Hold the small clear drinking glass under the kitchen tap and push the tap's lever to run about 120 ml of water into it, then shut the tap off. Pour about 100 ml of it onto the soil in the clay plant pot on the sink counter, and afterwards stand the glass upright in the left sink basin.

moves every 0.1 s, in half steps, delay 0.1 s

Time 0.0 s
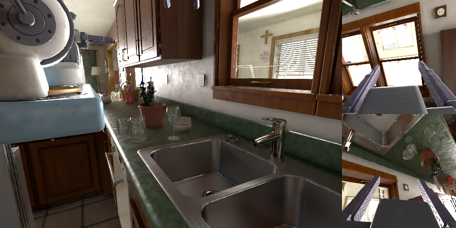C512 R509453399515575564412481543080e437401318 L438462468598508521480491598080e403401418

hold
R504508504498496498500 L502510498500502504500
R507524512494492496500 L504528494499508512500
R517548523487482489500 L509558486499516526500
R526574533481474481500 L509590478500526540500
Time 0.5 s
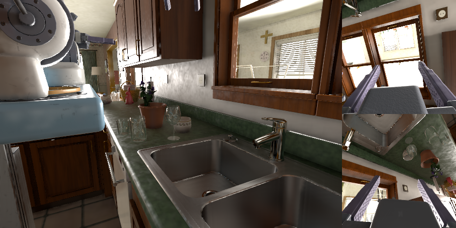C512 R510456400514577563410484540080e440400320 L439466467598513517484491598080e403401419

R540602542473462473500 L500622470503536554500
R555628547466452462500 L486650465506546566500
R568644546461442452500 L466666464512552573500
R578650538459436446500 L446668469518556575500
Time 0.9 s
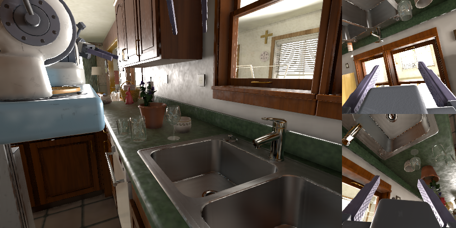C512 R518475407516584552402508517080e454400330 L438489462589545496511487599080e401402425

R585646529459432442500 L425660478524560573500
R589638521461430440500 L410650491528562572500
R591630513461430438500 L397640508532566568500
R594622505461428438500 L389628524535568564500
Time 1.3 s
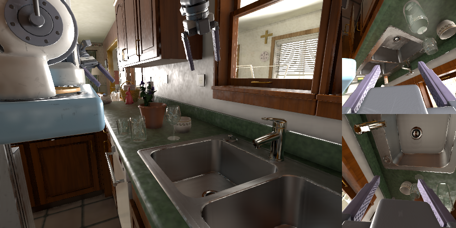C512 R532498412526588540411539474080e469405344 L424514459560577479549486586080e401404434

R594612499463426438500 L386618540539570560500
R592604495463426440500 L387606556541572556500
R591598489463426440500 L392596570543574550500
R587592487463426440500 L399588585544578544500
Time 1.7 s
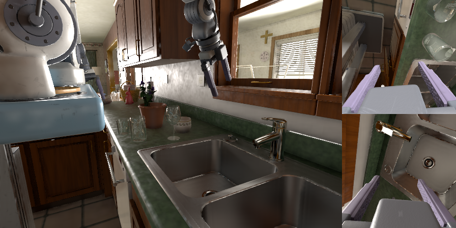C512 R547516411540584536448554434080e481412354 L406533467523596481582491556080e400408444

R581586484465424440500 L413582595544580538500
R577582482465424440500 L426576602544582532500
R569574480467426442500 L446570603545580526500
R559568479469430444500 L467566598545578518500
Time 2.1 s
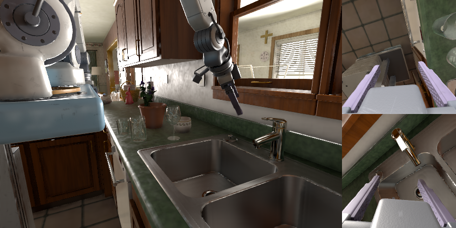C512 R560530409551576540499547412080e494422358 L392546483499600501599501513080e399414455

R551560479471432446500 L485562591543576512500
R543556476473436446500 L506560578542574504500
R535552476475438447500 L520556567540572496500
R527546475477442447500 L543556552543572486500
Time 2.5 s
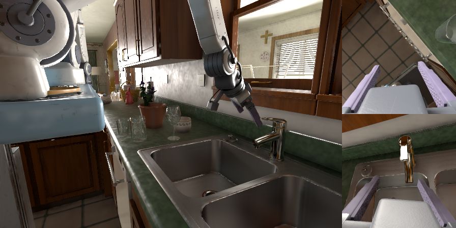C512 R568540405556567549544526414080e505431358 L392556497500597525595507471080e396423465

R521540475479446451500 L566554536547574477500
R515530479484456459500 L588546511550570465500
R509520482490468467500 L603530488551564455500
R505512488495480480500 L602508470547550448500
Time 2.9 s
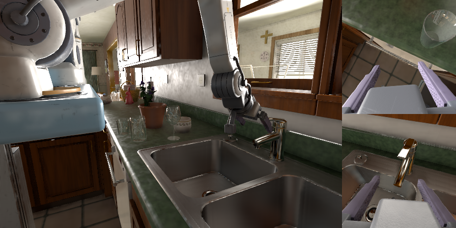C512 R571546402557558558569504428080e513440355 L404564501529585544578506438080e385437474

L592490459543536446500
R500502498 L570478462535522452500
L550474469526512461500
L529480480
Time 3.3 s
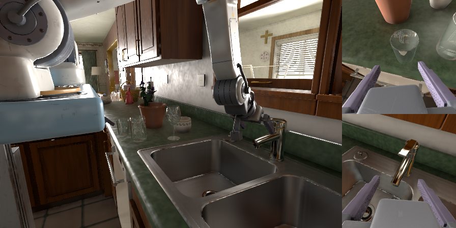C512 R571546401557556560573500431080e514441354 L417562495557563553567501426080e372451476

L515488489507502488500
hold
hold
hold
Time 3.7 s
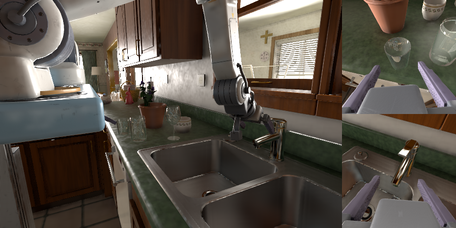C512 R571546401557556560573500431080e514441354 L419561494560559554567500426080e370453476

L504504504
L510510509
L521518519
L529526528
L540534538
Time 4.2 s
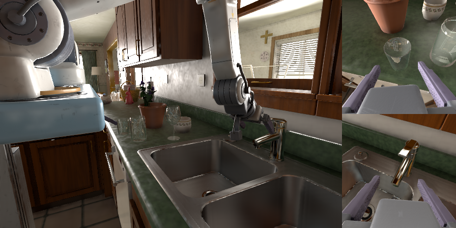C512 R571546401557556560573500431080e514441354 L421563495560559554567500426080e374455479

L546538543
L548540545
L548538541
L544536538
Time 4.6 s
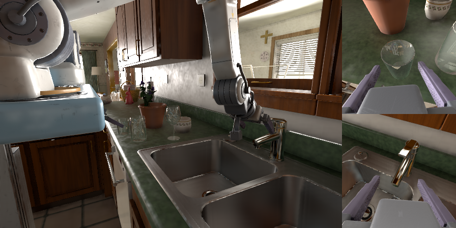C512 R571546401557556560572500431080e514441354 L428569502560559554567500425080e385461485

L540532536
L531524528
L523516519
L511510511
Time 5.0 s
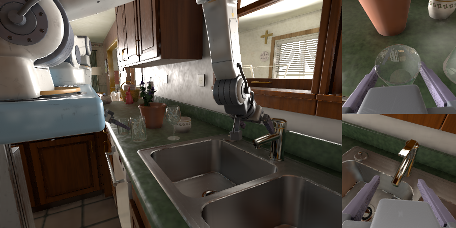C512 R571546401557556560572500431080e514441354 L434574508560559554567500426080e393465488

hold
hold
hold
L500500500500500500460
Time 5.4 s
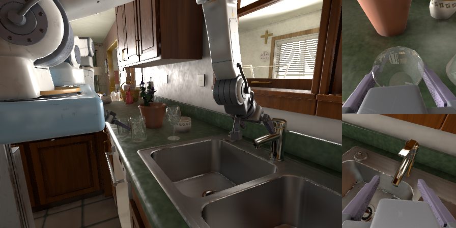C512 R571546401557556560572500431080e514441354 L435575509560559554567500426080e394466489

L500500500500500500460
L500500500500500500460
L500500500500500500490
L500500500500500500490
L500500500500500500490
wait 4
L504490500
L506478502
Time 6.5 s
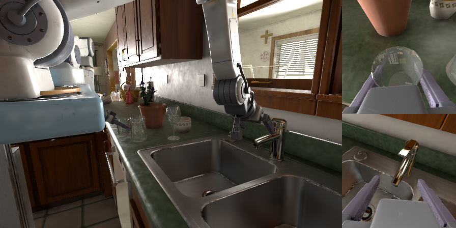C512 R571546401557556560573500431080e514441354 L435575509560559554567500426065e394465489

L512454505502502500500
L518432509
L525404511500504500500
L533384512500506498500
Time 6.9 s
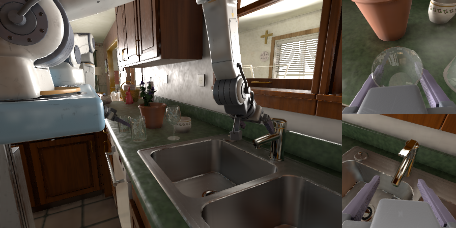C512 R571546401557556560572500431080e514441354 L437567510561558554566500425067e397455486

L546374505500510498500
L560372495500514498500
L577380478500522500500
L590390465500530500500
